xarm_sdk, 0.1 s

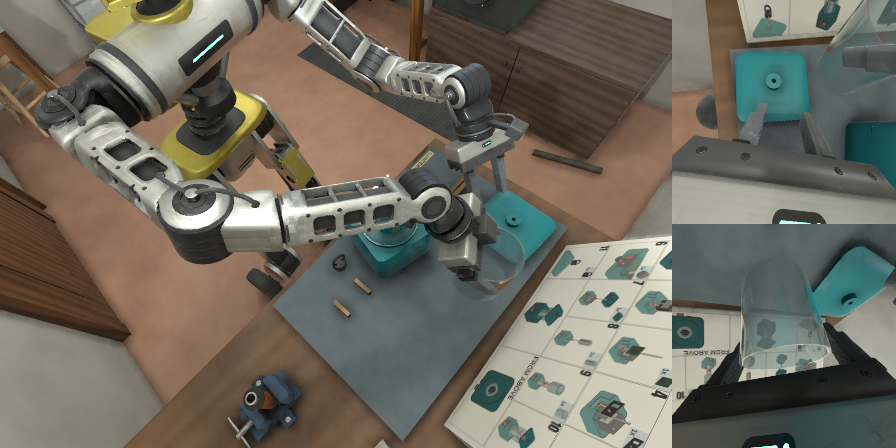R 662 2 120, 56 21 -80, -35 94 0, 100. L 601 146 86, 51 -28 -82, -48 -88 0, 47. Base. Camera 648 -292 707, -37 32 -87, 81 57 -14
right.set_servo_cartesian([662.0, 2.0, 119.7, -179.9, 37.0, -159.1])
right.set_gripper_position(770)
left.set_servo_cartesian([601.1, 146.1, 86.1, -179.8, -35.3, -28.7])
left.set_gripper_position(361)
base.move(0.0, 0.0, 0.0)

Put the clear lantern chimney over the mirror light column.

right.set_servo_cartesian([652.6, 1.3, 158.1, -179.8, 37.0, -157.8])
right.set_gripper_position(733)
left.set_servo_cartesian([601.0, 146.1, 86.2, -179.8, -35.3, -28.7])
base.move(0.2, -0.1, 0.0)
